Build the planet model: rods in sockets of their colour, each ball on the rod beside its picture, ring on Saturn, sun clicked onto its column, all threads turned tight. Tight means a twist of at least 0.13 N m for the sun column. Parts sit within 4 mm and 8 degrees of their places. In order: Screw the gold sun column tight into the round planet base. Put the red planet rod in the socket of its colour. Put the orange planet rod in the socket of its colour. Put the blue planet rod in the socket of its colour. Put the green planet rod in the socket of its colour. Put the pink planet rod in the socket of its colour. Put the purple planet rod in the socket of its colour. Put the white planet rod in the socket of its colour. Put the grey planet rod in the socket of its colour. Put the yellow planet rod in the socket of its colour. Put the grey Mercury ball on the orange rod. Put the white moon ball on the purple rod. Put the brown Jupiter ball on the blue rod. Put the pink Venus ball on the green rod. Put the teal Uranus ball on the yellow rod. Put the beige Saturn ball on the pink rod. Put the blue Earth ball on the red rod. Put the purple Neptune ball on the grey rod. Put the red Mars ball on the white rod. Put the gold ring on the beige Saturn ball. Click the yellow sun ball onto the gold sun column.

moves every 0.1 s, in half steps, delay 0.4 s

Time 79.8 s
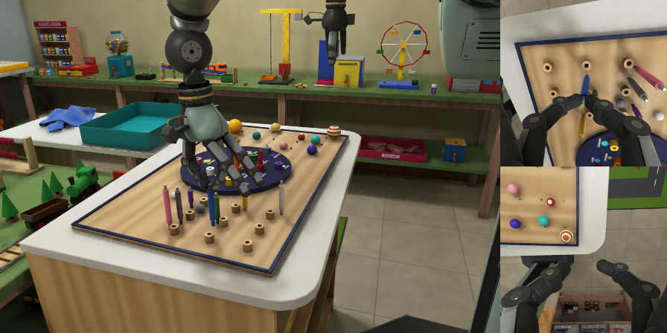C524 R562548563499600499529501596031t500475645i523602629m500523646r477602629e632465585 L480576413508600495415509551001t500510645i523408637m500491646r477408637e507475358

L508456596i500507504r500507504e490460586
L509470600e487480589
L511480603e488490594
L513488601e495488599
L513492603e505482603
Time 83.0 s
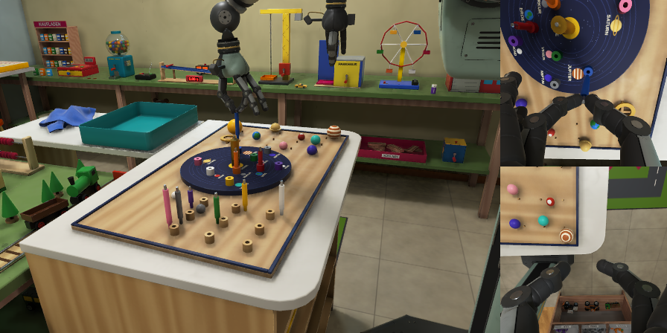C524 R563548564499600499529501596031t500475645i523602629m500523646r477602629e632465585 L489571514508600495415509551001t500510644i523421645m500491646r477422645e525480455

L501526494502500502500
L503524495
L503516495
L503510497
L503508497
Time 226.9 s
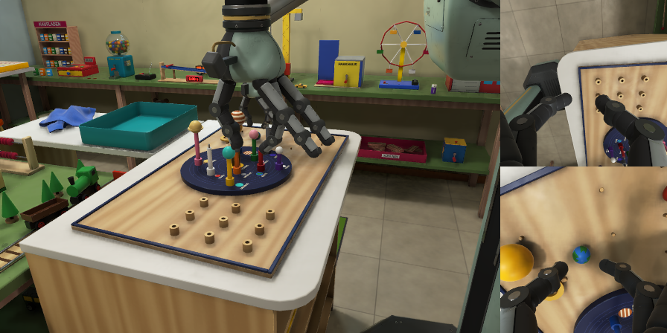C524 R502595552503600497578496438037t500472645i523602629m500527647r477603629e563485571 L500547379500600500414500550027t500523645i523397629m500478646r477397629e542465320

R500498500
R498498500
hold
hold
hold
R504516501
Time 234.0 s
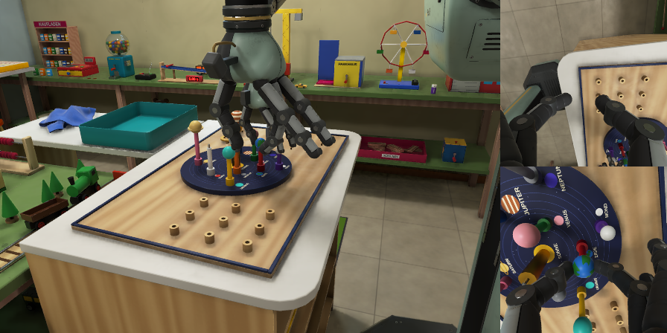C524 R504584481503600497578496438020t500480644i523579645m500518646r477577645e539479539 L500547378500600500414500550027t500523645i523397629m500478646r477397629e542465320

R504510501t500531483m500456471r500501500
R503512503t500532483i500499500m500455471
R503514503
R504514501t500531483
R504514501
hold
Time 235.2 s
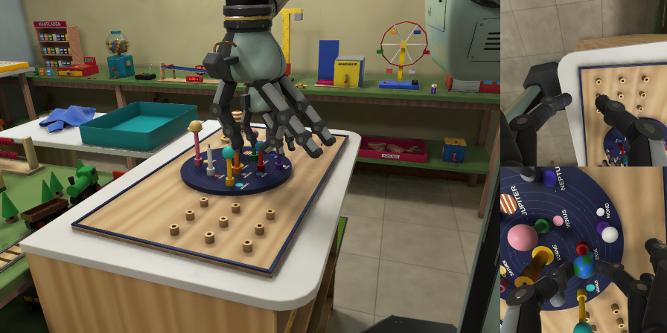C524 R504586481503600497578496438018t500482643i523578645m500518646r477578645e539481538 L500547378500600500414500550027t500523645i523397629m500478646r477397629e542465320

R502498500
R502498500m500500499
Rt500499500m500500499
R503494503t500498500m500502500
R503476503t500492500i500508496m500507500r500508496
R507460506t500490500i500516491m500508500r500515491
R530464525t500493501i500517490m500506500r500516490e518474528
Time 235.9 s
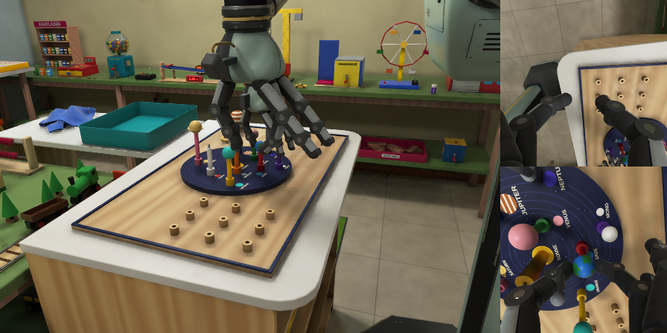C524 R504586481503600497578496438023t500480644i523578645m500520647r477578645e539481538 L500547378500600500414500550027t500523645i523397629m500478646r477397629e542465320

R555478549t500497501i500515490r500515490e532478552
R571498562i500511492r500511492
R572514564i500508494r500508494
R572522564
R573524562
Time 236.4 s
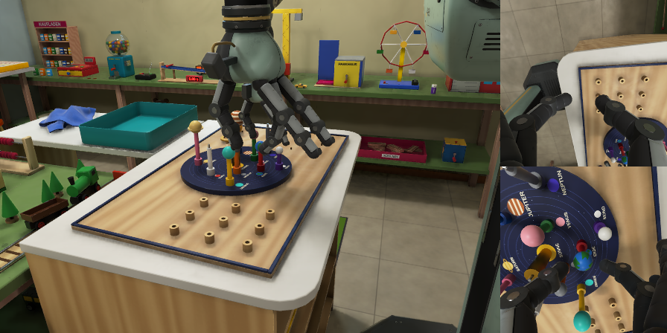C524 R505580482503600497578496438036t500473644i523588640m500527646r477587640e541476542 L500547378500600500414500550027t500523645i523397629m500478646r477397629e542465320

R571526562r500501499
R571528562e552514554
R566532557e549514547
R557534551
R542532535
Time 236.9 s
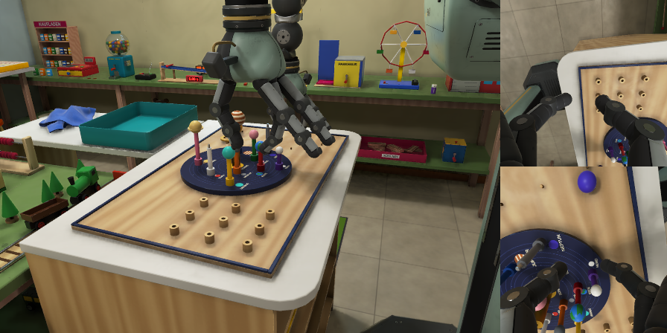C524 R525583500502600497578496438039t500471645i523602630m500528646r477602630e554477561 L500547379500600500414500550027t500523645i523397629m500478646r477397629e542465320

R524528521
R510516510
hold
R502500498
hold
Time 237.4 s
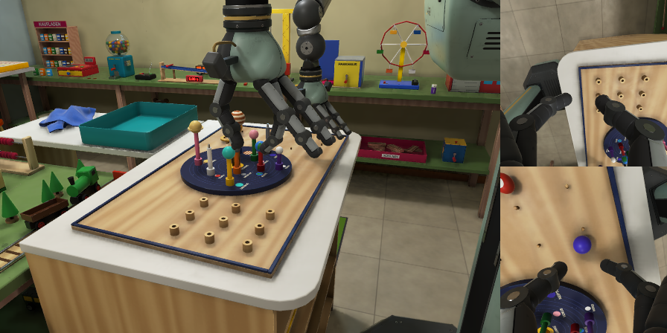C524 R540592514502600497578496438039t500471645i523602629m500528646r477602629e567482573 L500547379500600500414500550027t500523645i523397629m500478646r477397629e542465320

hold
hold
hold
hold
hold
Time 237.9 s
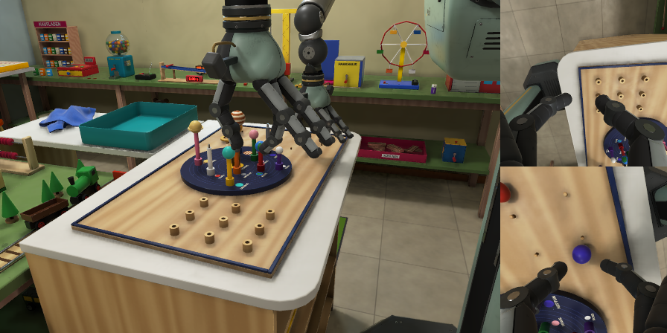C524 R542594515503600497578496437039t500471645i523602629m500528646r477602629e568484574 L500547378500600500414500550027t500523645i523397629m500478646r477397629e542465320

R500516500
R500534500e494532499
R500536500e496544499
R502528500
R502520500
R502510500
hold
R502500500
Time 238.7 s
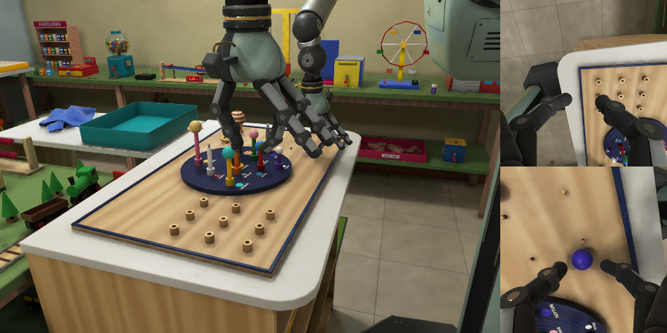C524 R541600515503600497578496437039t500471645i523602629m500528646r477602629e567489574 L500547378500600500414500550027t500523645i523397629m500478646r477397629e542465320

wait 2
Rt500502500m500499500
Rt500505500m500496500
hold
Rt500505500m500496500
Rt500505500m500496500
Rt500505500m500496500
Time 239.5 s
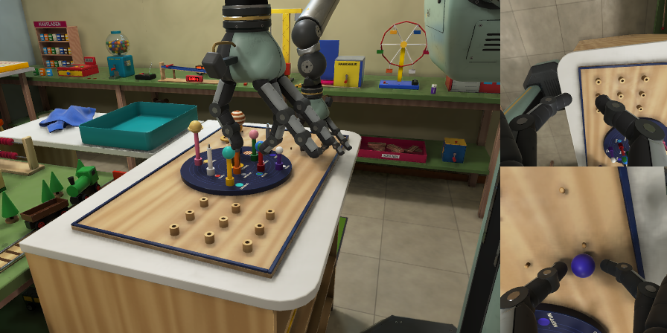C524 R541603515503600497578496437039t500471645i523602629m500528646r477602629e567492574 L500547379500600500414500550027t500523645i523397629m500478646r477397629e542465320

Rt500505500m500496500
Rt500502500m500496500
Rt500503499m500495499r500499501
Rt500507497i500497503m500489496r500495504
R502496500t500510496i500493506m500484494r500494505
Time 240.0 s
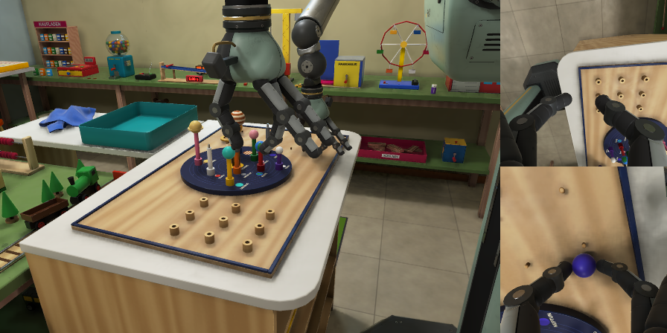C524 R541603515503600497578496437027t500478645i523602629m500522646r477602629e567492574 L500547379500600500414500550027t500523645i523397629m500478646r477397629e542465320

R498476500i500492506r500494505
R492452498t500511497i500493506m500484495r500494505
R474434497i500494505r500493505
R454428494i500493504r500493505
R442428494r500493504
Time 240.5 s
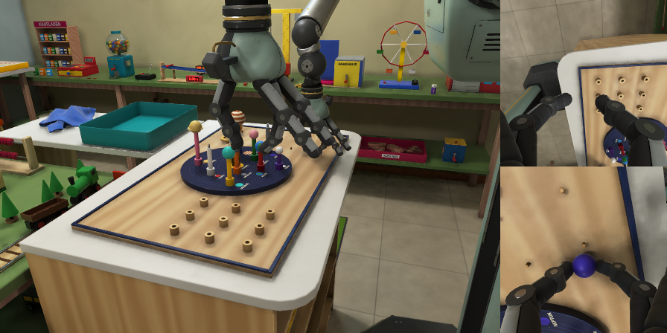C524 R541602515503600497578496437023t500480645i523599633m500521646r477598633e567492574 L500547379500600500414500550027t500523645i523397629m500478646r477397629e542465320

R438430493t500510496i500497502m500484494r500493504
R434432492r500493504e475456472
R434434492r500493504
R438440493r500493504
R440450493e475462466
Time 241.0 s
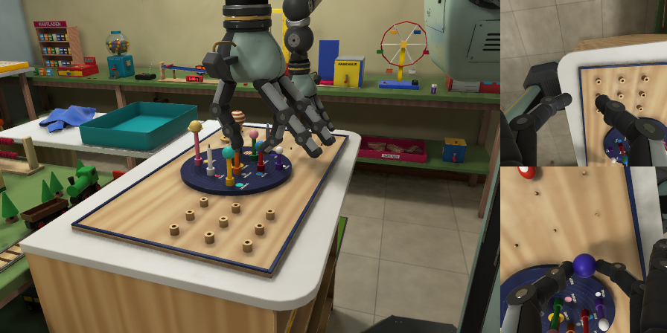C524 R530584514503600497578496438023t500480645i523585642m500521646r477588640e565482572 L500547378500600500414500550027t500523645i523397629m500478646r477397629e542465320

R452472496e476464466
R468492497e481480473
R486506499
R498510502
hold
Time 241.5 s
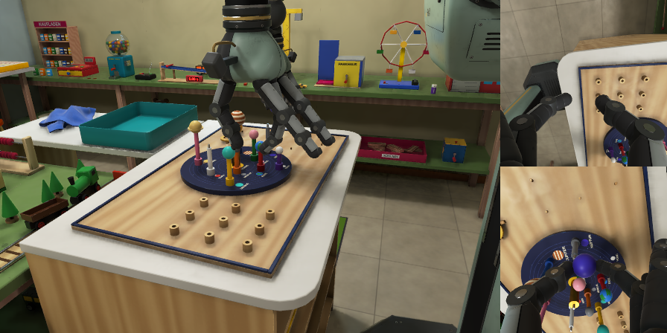C524 R513569512503600497578496438023t500480645i523586642m500521646r477579645e559471565 L500547378500600500414500550027t500523645i523397629m500478646r477397629e542465320

R503504503
hold
R504500501
hold
hold
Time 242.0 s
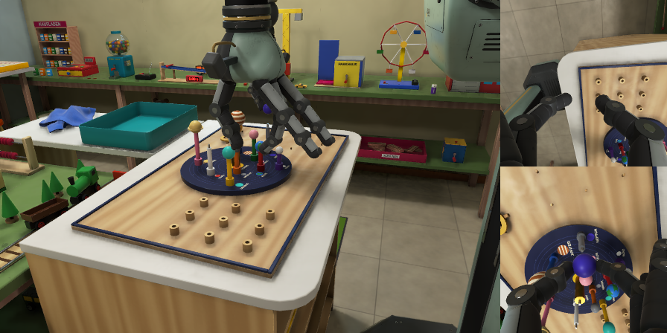C524 R509570511503600497578496438023t500480645i523586642m500521646r477579645e557469561 L500547378500600500414500550027t500523645i523397629m500478646r477397629e542465320

R500516502t500512496m500480493
R498534502t500517493i500503498m500473488
R500532502t500518493m500472488
R500518502t500519492m500472487
R502510500i500502499
R504506501
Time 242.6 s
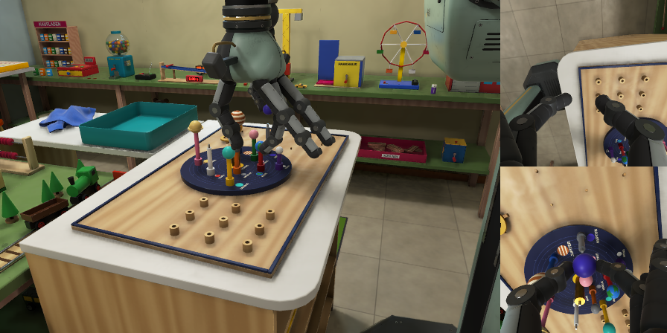C524 R509572511503600497578496438023t500480645i523586642m500521646r477579645e556470561 L500547378500600500414500550027t500523645i523397629m500478646r477397629e542465320

R504506501
R502506500
hold
hold
hold
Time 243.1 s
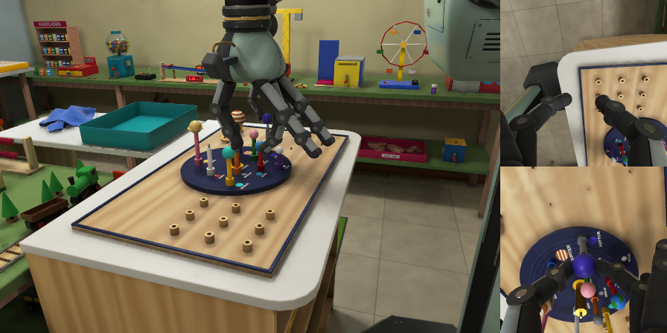C524 R509577512503600497578496438022t500481645i523588641m500520646r477579645e555474561 L500547378500600500414500550027t500523645i523397629m500478646r477397629e542465320

R504506501t500527487m500461478r500500499
R504510501t500531483m500455471
R504512501t500532483m500454471
R504514501m500454470
R504514501t500531483r500500501
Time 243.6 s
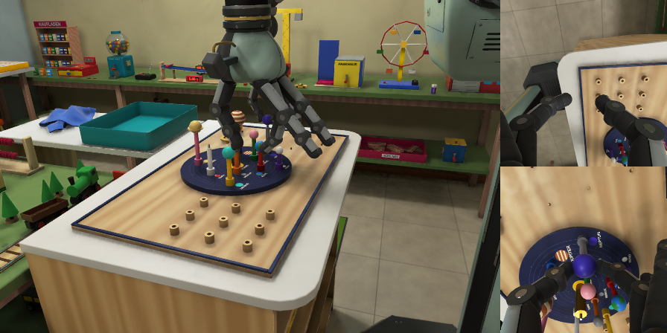C524 R509578511503600497578496438022t500481644i523589640m500520646r477579645e555474561 L500547378500600500414500550027t500523645i523397629m500478646r477397629e542465320

R504512501
R504512501
R504512501
hold
hold
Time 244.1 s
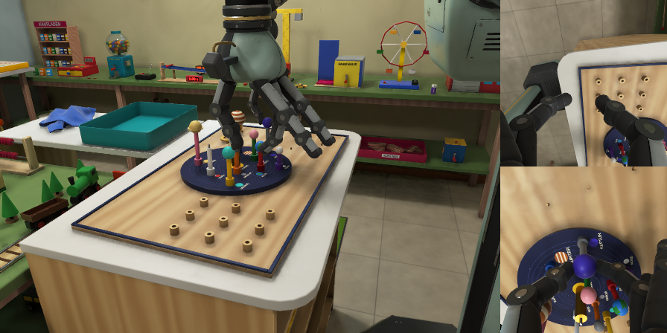C524 R509580511502600497578496438021t500482644i523589640m500520646r477579645e554476561 L500547378500600500414500550027t500523645i523397629m500478646r477397629e542465320

R504506501t500516493m500474489
R504500501t500499500m500499500
R504498501m500500501
Rm500501500
Rt500500499
R504494501t500499500
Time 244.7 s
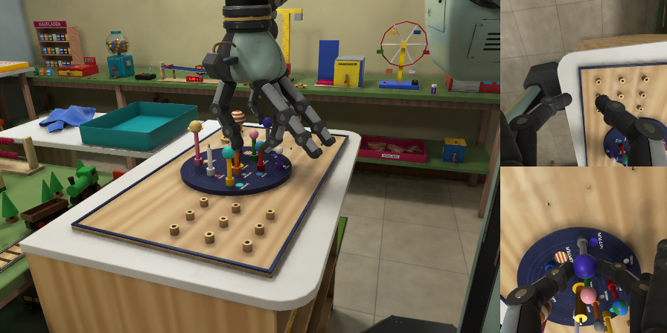C524 R509580511502600497578496438021t500481644i523589640m500520646r477578645e554476561 L500547378500600500414500550027t500523645i523397629m500478646r477397629e542465320

R504476501t500495500i500501499m500503500r500502499
R502460500t500492501i500507495m500505500r500513493
R502470500r500517489
Ri500509494m500502500r500517489
R502498502i500506495r500513490
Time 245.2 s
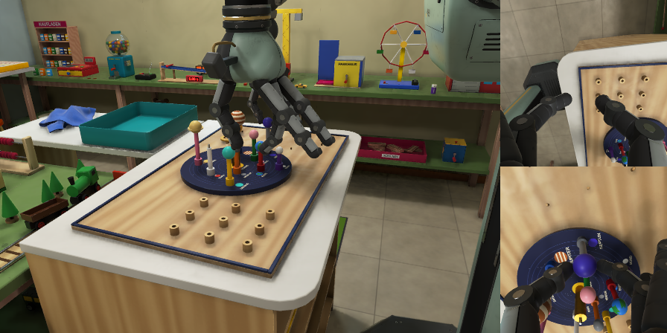C524 R509580511503600497578496438026t500479644i523589640m500523646r477578645e554476561 L500547378500600500414500550027t500523645i523397629m500478646r477397629e542465320

Ri500507494r500509493
Ri500504497
Ri500504496r500503497
R510496510i500503497e505492503
R523492525500498500500t500507498i500501499m500488497r500499501
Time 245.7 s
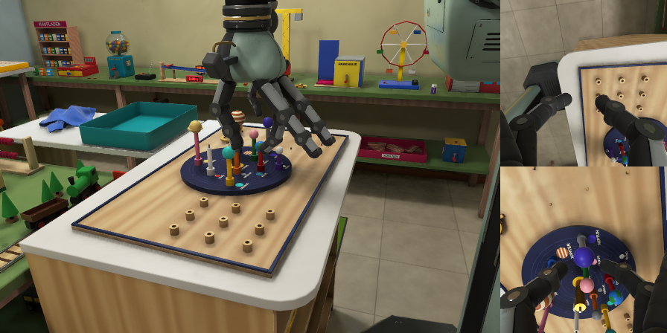C524 R509574511503600497578496438038t500472645i523597634m500527646r477598633e556473561 L500547378500600500414500550027t500523645i523397629m500478646r477397629e542465320

R537500545500494500500t500501500i500502498m500499500r500501499
R554518565500492500500t500505499i500501500m500493498r500500501
R560532574500492500500t500499501i500501499m500503502r500501499
R562538575500494500500m500502501
R560540572500494500500t500499501e562524546
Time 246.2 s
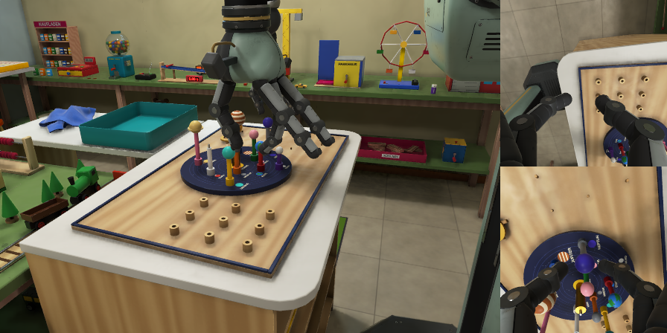C524 R512574515503600497579496439031t500474644i523601630m500522645r477602630e558471563 L500547378500600500414500550027t500523645i523397629m500478646r477397629e542465320

R559544570500492500500i500503497r500502498
R554546565500492500500i500503498m500501500e563540540
R549546559500494500500e558548533
R539544549500496500500i500503497e548546525
R526538530500496500500e526536512
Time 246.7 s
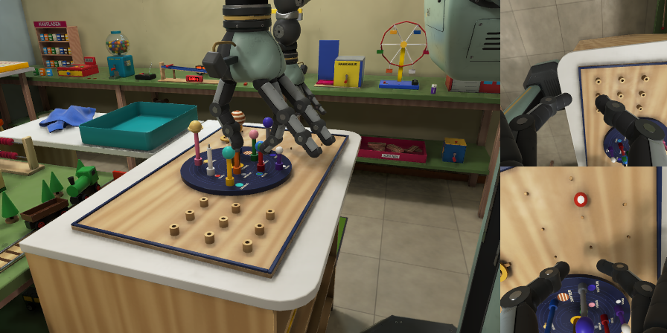C524 R527583535503600497583496444032t500474645i523599632m500524646r477601631e574476577 L500547379500600500414500550027t500523645i523397629m500478646r477397629e542465320

R513526515i500501499
R503510505
R502500498
hold
hold
